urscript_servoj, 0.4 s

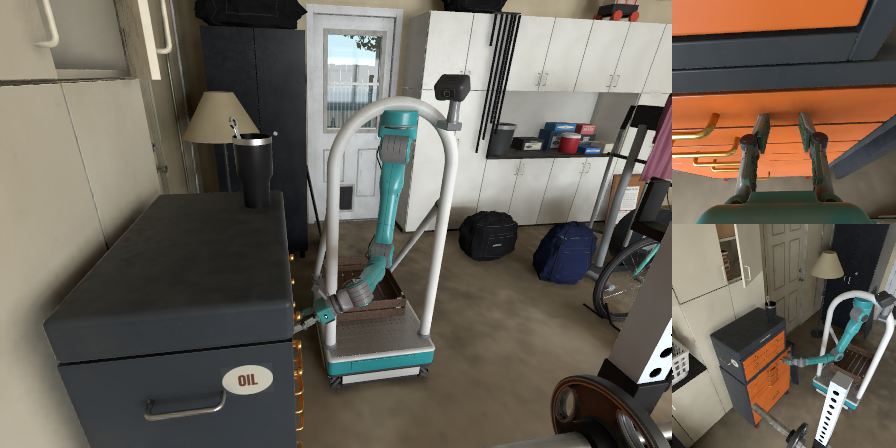R joints 28 13 92 -57 -72 -116, 774 -462 801, 0 -91 -42, -100 0 0, 38. Camera 1651 -492 1540, -90 17 -40, 17 98 2
servoj([0.4878, 0.2331, 1.6035, -0.9990, -1.2647, -2.0305])
rq_move(154)

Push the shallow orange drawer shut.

servoj([0.4812, 0.2307, 1.6116, -1.0009, -1.2745, -2.0323])
rq_move(46)
